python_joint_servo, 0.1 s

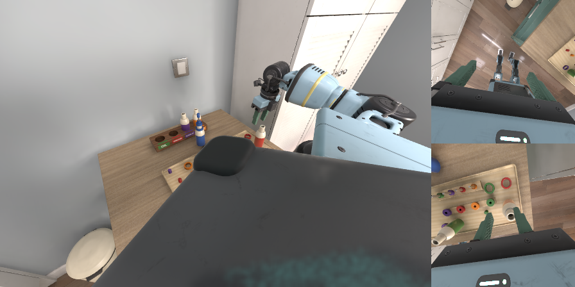R joints 115 119 -92 105 -95 91 10, 210 -674 1045, 13 -6 -99, -41 -91 0, 44. L joints 125 32 -68 110 120 -113 87, 340 132 1274, 0 0 -100, 0 -100 0, 110. Torso joints 490. Base. Head -60 42. Camera 91 -72 1420, 37 -64 -67, -87 -50 0
right.servo_j([2.004, 2.070, -1.602, 1.827, -1.651, 1.584, 0.177])
right.gripper.move(0.044)
left.servo_j([2.187, 0.566, -1.195, 1.912, 2.096, -1.972, 1.517])
left.gripper.move(0.110)
torso.move(0.490)
base.move(0.000, 0.000, 0.000)
head.move(-1.049, 0.732)

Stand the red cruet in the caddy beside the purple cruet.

right.servo_j([2.013, 2.113, -1.596, 1.846, -1.660, 1.603, 0.152])
